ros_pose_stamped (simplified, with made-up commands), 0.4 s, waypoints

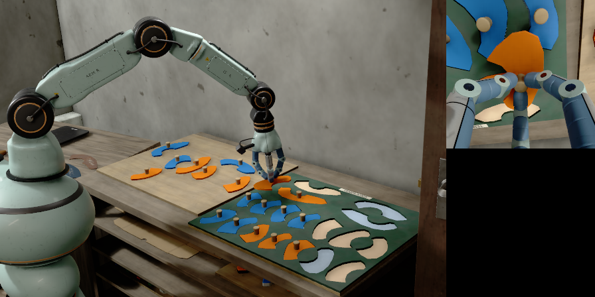R 534 -346 83, 7 -4 -100, 69 73 1, 11, tips 0 -13 146, 11 7 146, -13 7 146. Base. Camera -696 -1478 817, 63 69 -36, 72 -69 -6
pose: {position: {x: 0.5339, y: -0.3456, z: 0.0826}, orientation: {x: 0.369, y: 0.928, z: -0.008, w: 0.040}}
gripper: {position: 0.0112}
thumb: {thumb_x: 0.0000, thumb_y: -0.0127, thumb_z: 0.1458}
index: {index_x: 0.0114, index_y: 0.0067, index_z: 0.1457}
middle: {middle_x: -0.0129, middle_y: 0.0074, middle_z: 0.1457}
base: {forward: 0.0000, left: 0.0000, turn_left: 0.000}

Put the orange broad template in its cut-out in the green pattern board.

pose: {position: {x: 0.4858, y: -0.4870, z: 0.0827}, orientation: {x: 0.369, y: 0.928, z: -0.010, w: 0.041}}
gripper: {position: 0.0000}
thumb: {thumb_x: 0.0000, thumb_y: -0.0028, thumb_z: 0.1405}
index: {index_x: -0.0007, index_y: -0.0007, index_z: 0.1384}
middle: {middle_x: -0.0005, middle_y: -0.0001, middle_z: 0.1383}
base: {forward: -0.0002, left: 0.0000, turn_left: 0.000}
